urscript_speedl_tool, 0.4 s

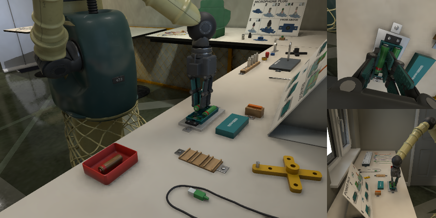R 104 335 765, -2 100 -8, 79 -4 -62, 17. Camera 388, -3 42 91, 100 6 0

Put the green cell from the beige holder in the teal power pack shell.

speedl(in_tool([0.006, 0.000, 0.012, 0.00, 0.07, 0.01]), a=5)
rq_move(237)
